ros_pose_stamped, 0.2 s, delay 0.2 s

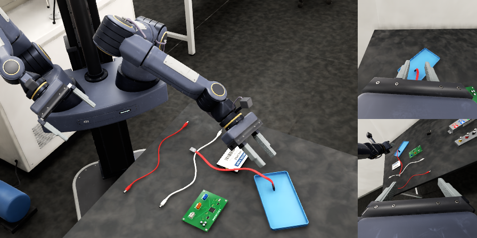R 381 -93 1005, 53 59 -61, 45 -80 -40, 110. L 634 366 912, 74 40 -54, 47 -88 0, 40. Camera 1350 -40 1745, -74 18 -64, 31 95 -8
right_pose: {position: {x: 0.3810, y: -0.0928, z: 1.0051}, orientation: {x: -0.885, y: -0.145, z: -0.343, w: 0.280}}
right_gripper: {position: 0.1100}
left_pose: {position: {x: 0.6339, y: 0.3664, z: 0.9124}, orientation: {x: -0.852, y: -0.215, z: -0.463, w: 0.117}}
left_gripper: {position: 0.0396}

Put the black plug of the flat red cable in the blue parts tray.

right_pose: {position: {x: 0.3812, y: -0.0928, z: 1.0050}, orientation: {x: -0.885, y: -0.145, z: -0.343, w: 0.279}}
left_pose: {position: {x: 0.6288, y: 0.3632, z: 0.9337}, orientation: {x: -0.850, y: -0.214, z: -0.466, w: 0.119}}
